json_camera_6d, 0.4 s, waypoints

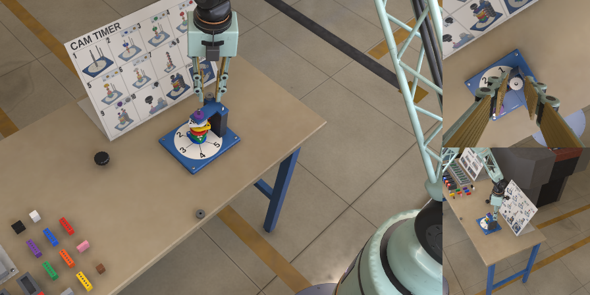R -32 -153 1245, -5 59 80, 100 -1 7, 33. Camera 1860, 5 -59 -80
{"arm": {"position": [-0.032, -0.153, 1.245], "rotation": [-0.051, -0.805, 0.592, 0.998, -0.013, 0.069], "gripper": 0.033}}

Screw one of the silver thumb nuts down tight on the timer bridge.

{"arm": {"position": [-0.032, -0.153, 1.244], "rotation": [-0.135, -0.801, 0.583, 0.990, -0.081, 0.118], "gripper": 0.012}}
